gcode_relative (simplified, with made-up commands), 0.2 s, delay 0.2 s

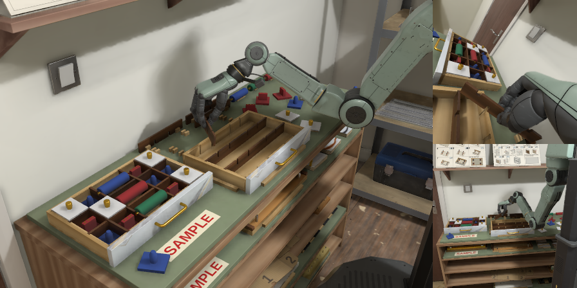R 704 40 130, 19 9 -98, 86 47 21, 0, tips 20 45 148, 31 65 150, 9 65 150, -14 52 67. Base. Camera 392 1222 777, 20 -84 -51, -97 -23 -1

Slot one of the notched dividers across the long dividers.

G91 G1 X-23.4 Y4.3 Z-0.2 A-0.5 B0.8 C7.9 S0.0
